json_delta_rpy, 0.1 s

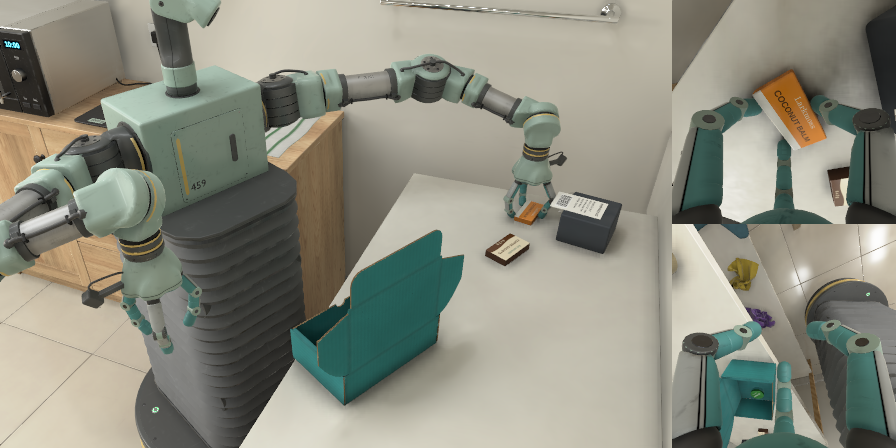R 390 -285 186, 7 0 -100, -87 50 -6, 56, tips 0 -36 146, 31 18 146, -31 18 147. L 456 656 15, 0 0 -100, 98 22 0, 61, tips 0 41 147, 29 -18 147, -35 -20 147. Base. Camera 1089 -543 848, -62 55 -56, 68 74 -3

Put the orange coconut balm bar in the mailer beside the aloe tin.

{"left": {"grip": 0.31, "thumb": {"thumb_x": 0.0, "thumb_y": -2.9, "thumb_z": -0.7}, "index": {"index_x": 6.2, "index_y": -3.0, "index_z": -2.0}, "middle": {"middle_x": 4.6, "middle_y": 2.1, "middle_z": -0.9}}}
